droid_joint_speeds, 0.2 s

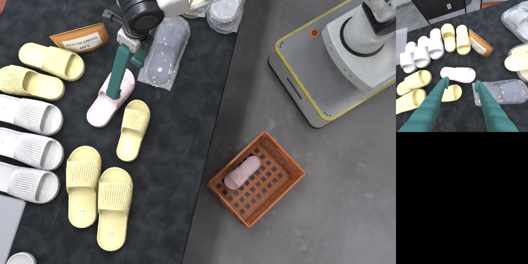R joints 12 33 60 -2 71 -128, 1088 -221 948, 26 -8 -96, -87 -46 -19, 114. Torso joints 142. Camera 1101 251 2092, -10 -16 -98, -86 52 0

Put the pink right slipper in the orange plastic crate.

[0.07, 0.20, -0.14, 0.00, -0.06, -0.13, 0.40, 0.001]
